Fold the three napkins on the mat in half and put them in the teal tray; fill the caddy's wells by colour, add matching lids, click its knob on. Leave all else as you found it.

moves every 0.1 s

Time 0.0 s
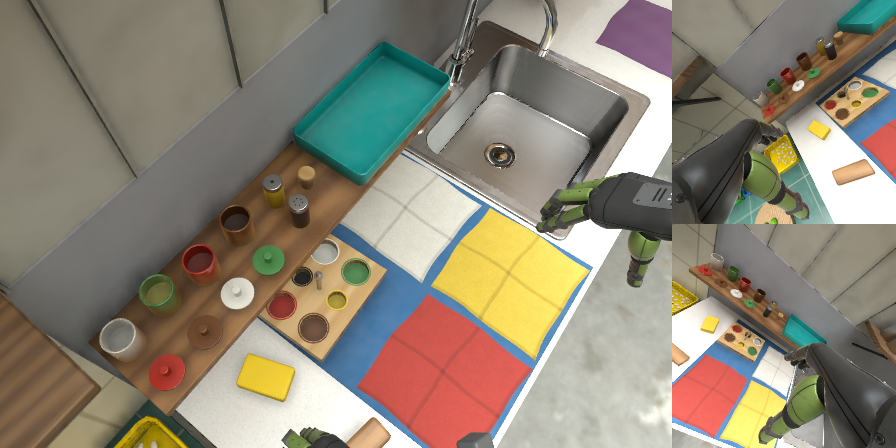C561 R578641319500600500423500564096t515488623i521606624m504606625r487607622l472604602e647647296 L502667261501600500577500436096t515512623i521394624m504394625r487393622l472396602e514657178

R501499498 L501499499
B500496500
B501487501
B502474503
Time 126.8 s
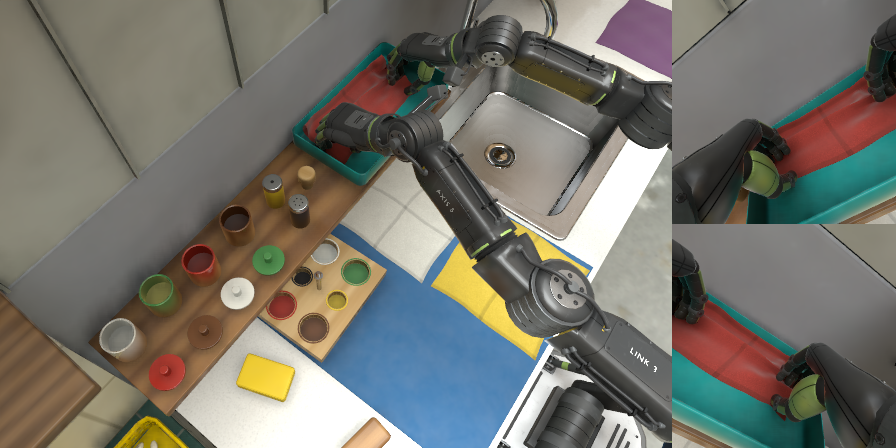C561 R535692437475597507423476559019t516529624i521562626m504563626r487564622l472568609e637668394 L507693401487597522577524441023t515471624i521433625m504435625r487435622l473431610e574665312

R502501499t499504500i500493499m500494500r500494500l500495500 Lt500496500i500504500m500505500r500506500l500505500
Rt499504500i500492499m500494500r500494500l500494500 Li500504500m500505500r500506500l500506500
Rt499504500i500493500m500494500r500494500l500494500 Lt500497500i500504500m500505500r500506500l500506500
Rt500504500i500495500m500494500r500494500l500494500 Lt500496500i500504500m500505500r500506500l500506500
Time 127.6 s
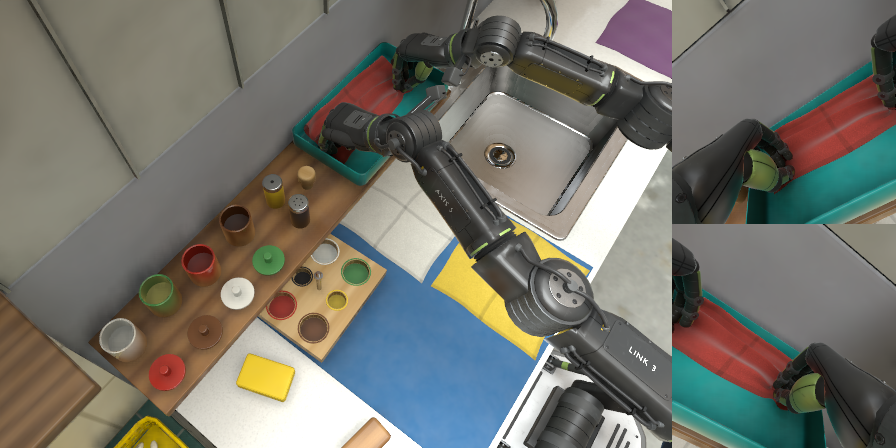C561 R534693437475597507423476559000t515538625i522548625m503550626r487550622l472555610e637668394 L506693401487597522577524441004t515463624i521442625m504446626r487449622l472445610e574665312

Rt500507500r500498500l500495500 Lt500496500i500505500m500506500l500505499
Rt500508499 Lt500496500i500505500m500505500
Rt500506498i499499500 Lt500495500i500505500l500502500
Rt501514495i498493498m501496499 Lt500494498i499503499m500499499r500497500l499497500
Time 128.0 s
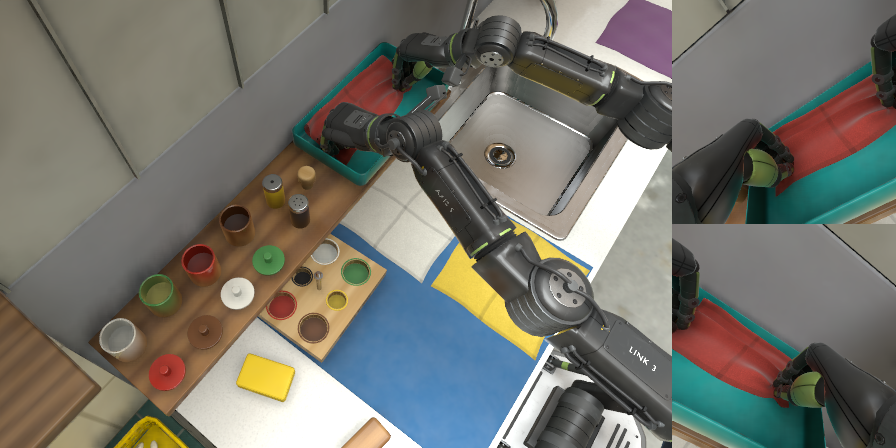C561 R534693437475597507423476559000t515541626i522550625m503548625r487547621l472549610e637668394 L506693401487597522577524441000t515460625i521448626m504452626r487453622l473451609e574665312

Rt502521492i498488495m501494497 Lt500493498i499503499
Rt502523491i498486494m501494497
Lt501493498i500504498
Lt501497499i500503499
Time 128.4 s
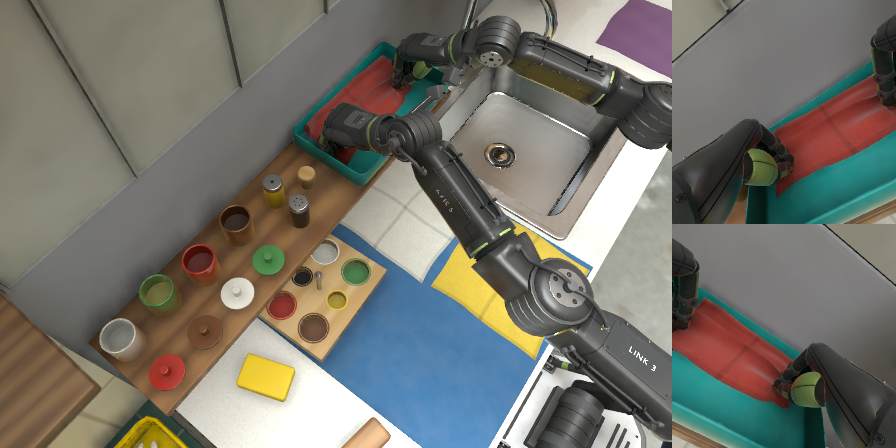C561 R534693437475597507423476559000t514546624i520552626m504546625r487547621l472549610e637668394 L506693401487597522577524441000t515457624i521448626m504450626r487450622l473448609e574665312

Ri500485494 Lt501497499i500503499
Lt501496499
hold
Lt501496499
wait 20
Lt500497499i500503499
hold
hold
hold
hold
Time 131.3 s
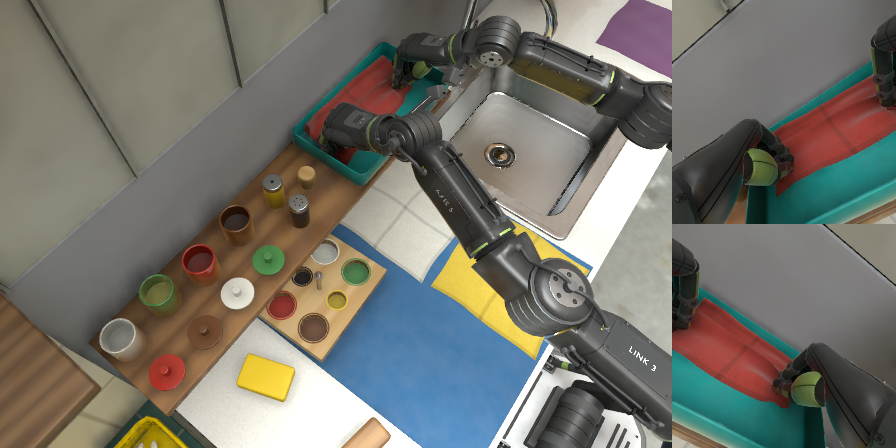C561 R534693437475596507423476559000t514547624i522552626m504546625r487547621l472549610e637668394 L506693401487597522577524441000t515457624i522447626m504450625r487450622l473448609e574665312

L503500497
R504500498
hold
L502500497
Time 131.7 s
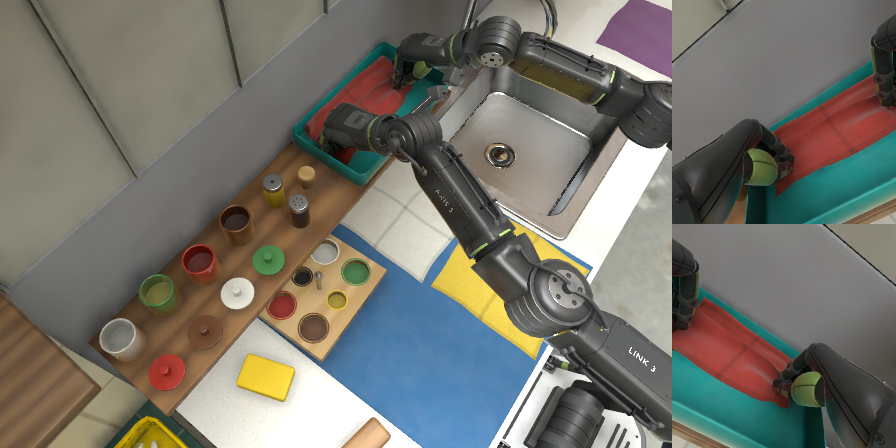C561 R535693437475596507423476559000t514547624i522552626m504546625r487547621l472549610e637668395 L506694401487597522577524441000t515457624i522447626m504450625r487450622l473448609e574665312

R503500498
L503501497
hold
R503501498 Lt501494498i499505498m501505499r500504500l499503500
